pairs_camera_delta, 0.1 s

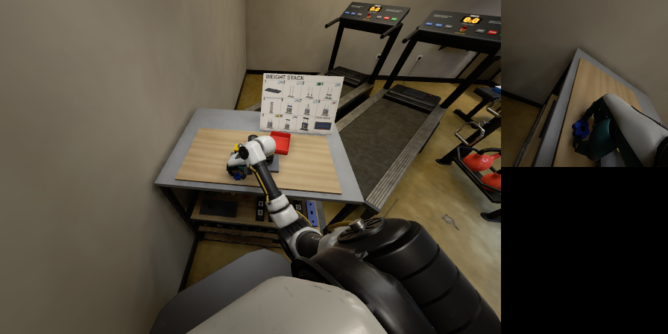R -59 38 750, 0 65 76, -94 -27 22, 23, tips 15 21 124, 15 73 126, 7 44 65, -10 42 58, -22 41 53. Base. Head -28 49. Camera 1506, 0 -64 -76

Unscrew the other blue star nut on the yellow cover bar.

position x=+0 y=+0 z=+0 grip=+8 thumb thumb_x=+0 thumb_y=-6 thumb_z=+0 index index_x=+0 index_y=+6 index_z=-1 middle middle_x=+0 middle_y=-1 middle_z=+7 ring ring_x=+0 ring_y=+0 ring_z=+4 little little_x=+0 little_y=-1 little_z=+3 | base forward=+0 left=+0 turn_left=+0.0
